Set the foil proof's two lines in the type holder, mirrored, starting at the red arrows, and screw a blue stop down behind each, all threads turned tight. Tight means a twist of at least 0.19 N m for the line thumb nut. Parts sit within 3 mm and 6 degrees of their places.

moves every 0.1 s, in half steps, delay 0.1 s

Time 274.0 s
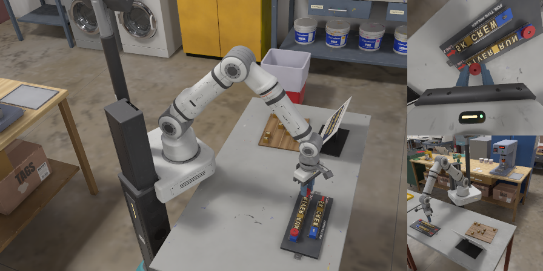C537 R578788518500600501422501437026e521662548

R501500391
R501504408500502500500
R503510435
R501518458
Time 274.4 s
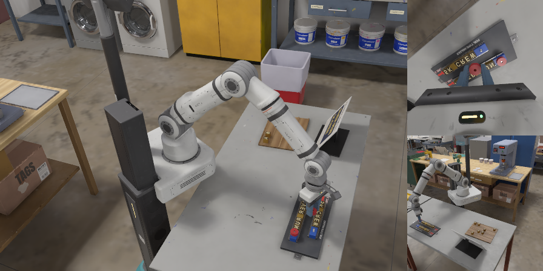C537 R578788495500600501421501438026e521668537

R501524479
R501530492
R501530498
R500524500
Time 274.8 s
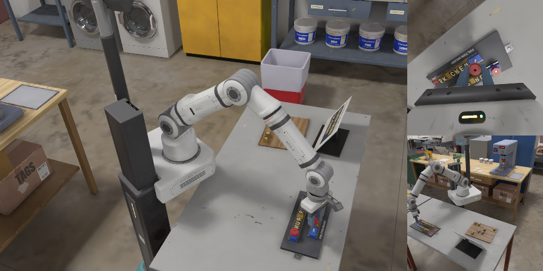C537 R578793489500600501421501438026e522673532

R499516502
hold
R502502501
hold
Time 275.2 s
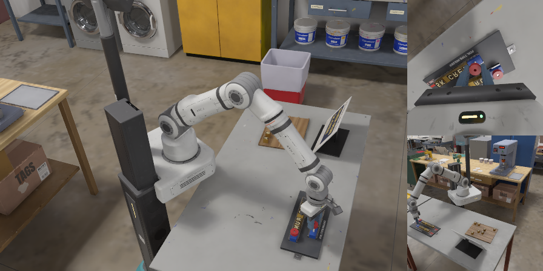C537 R578797489500600501421501439026e523675532

hold
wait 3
R500502500
R500506500
R500510500
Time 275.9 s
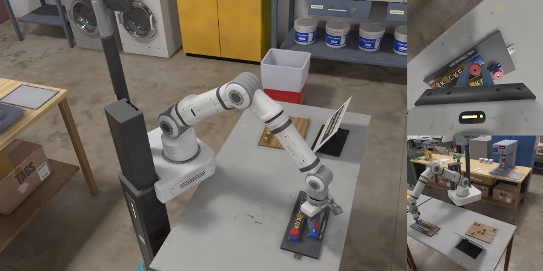C537 R578797489501600501421501439026e523675532

R500510500
R498510499
R498512499
R500514500
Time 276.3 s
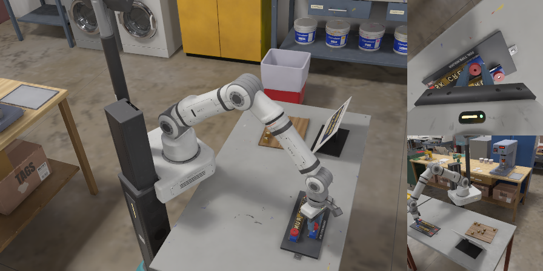C537 R578799489501600501421501439026e524676531

R499514502
R499512502
R499510502
R499510502500500500500
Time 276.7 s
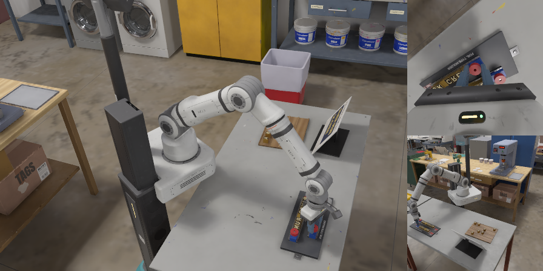C537 R578801489500600500421501439026e525678530

R499512502
R500500500
hold
hold
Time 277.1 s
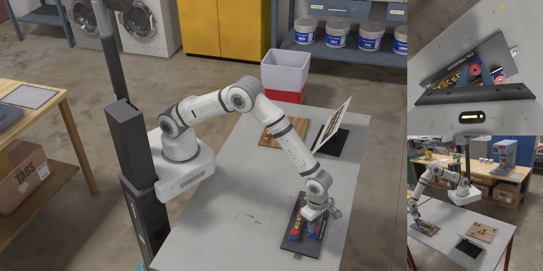C537 R578801489500600500421501439026e525678530

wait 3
R499502502
R499502502500504500500
R499504502500528500500
R499504502500556500500
